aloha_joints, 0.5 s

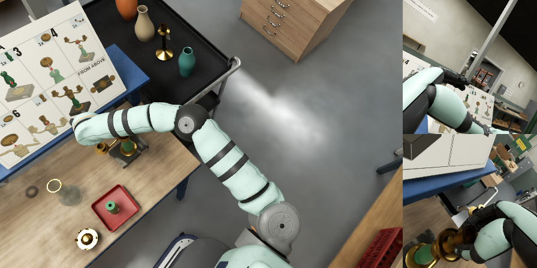R joints 103 36 -114 65 129 -109 168, 574 -234 1081, 0 0 -100, 3 -100 0, 21, tips 12 23 104, 20 57 105, 5 56 106. L joints 35 68 9 111 132 -48 65, 432 230 1434, -3 -100 -6, -96 4 -27, 81, tips 13 10 103, 18 -89 104, 3 -89 105. Torso joints 353. Base. Camera 188 -22 1952, 17 -39 -91, -80 -59 11
[0.608, 1.191, 0.150, 1.942, 2.299, -0.835, 1.141, 1.00, 0.013, 0.010, 0.103, 0.018, -0.089, 0.104, 0.003, -0.089, 0.105, 1.804, 0.628, -1.988, 1.139, 2.245, -1.899, 2.924, 0.26, 0.012, 0.023, 0.104, 0.020, 0.057, 0.105, 0.005, 0.056, 0.106, 0.353, 0.000, 0.000, 0.000]

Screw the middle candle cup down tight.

[0.597, 1.184, 0.152, 1.946, 2.296, -0.834, 1.135, 1.00, 0.013, 0.010, 0.103, 0.018, -0.089, 0.104, 0.003, -0.089, 0.105, 1.711, 0.962, -1.805, 1.610, 1.551, -1.409, 2.156, 0.41, 0.013, 0.016, 0.104, 0.020, 0.061, 0.105, 0.005, 0.062, 0.106, 0.357, 0.000, 0.000, 0.000]
